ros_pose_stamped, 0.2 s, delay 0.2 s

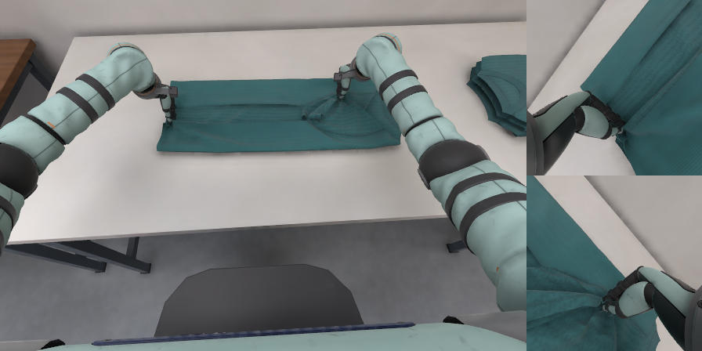R 664 -263 831, -10 1 -100, 100 1 -10, 0, tips 13 31 105, 18 40 105, 3 37 104. L 596 225 829, -31 2 -95, -95 7 31, 0, tips 11 -36 104, 18 -40 105, 5 -41 105. Base. Head -3 56. Camera 117 -4 1372, 47 -3 -88, -5 -100 1
right_pose: {position: {x: 0.6645, y: -0.2627, z: 0.8309}, orientation: {x: -0.703, y: -0.709, z: 0.032, w: 0.038}}
right_gripper: {position: 0.0000}
right_thumb: {thumb_x: 0.0131, thumb_y: 0.0307, thumb_z: 0.1049}
right_index: {index_x: 0.0184, index_y: 0.0404, index_z: 0.1049}
right_middle: {middle_x: 0.0033, middle_y: 0.0370, middle_z: 0.1039}
left_pose: {position: {x: 0.5955, y: 0.2248, z: 0.8286}, orientation: {x: 0.671, y: -0.724, z: -0.116, w: 0.107}}
left_gripper: {position: 0.0000}
left_thumb: {thumb_x: 0.0111, thumb_y: -0.0361, thumb_z: 0.1044}
left_index: {index_x: 0.0184, index_y: -0.0400, index_z: 0.1048}
left_middle: {middle_x: 0.0053, middle_y: -0.0414, middle_z: 0.1054}
base: {forward: 0.0000, left: 0.0000, turn_left: 0.000}
head: {pan: -0.051, tilt: 0.978}

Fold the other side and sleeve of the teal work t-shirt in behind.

right_pose: {position: {x: 0.6645, y: -0.2627, z: 0.8308}, orientation: {x: -0.703, y: -0.709, z: 0.033, w: 0.038}}
right_gripper: {position: 0.0273}
right_thumb: {thumb_x: 0.0130, thumb_y: 0.0188, thumb_z: 0.1037}
right_index: {index_x: 0.0168, index_y: 0.0606, index_z: 0.1042}
right_middle: {middle_x: 0.0033, middle_y: 0.0590, middle_z: 0.1049}
left_pose: {position: {x: 0.5955, y: 0.2250, z: 0.8287}, orientation: {x: 0.671, y: -0.724, z: -0.116, w: 0.107}}
left_gripper: {position: 0.0286}
left_thumb: {thumb_x: 0.0128, thumb_y: -0.0165, thumb_z: 0.1037}
left_index: {index_x: 0.0174, index_y: -0.0624, index_z: 0.1047}
left_middle: {middle_x: 0.0038, middle_y: -0.0599, middle_z: 0.1052}
base: {forward: -0.0001, left: 0.0000, turn_left: 0.000}
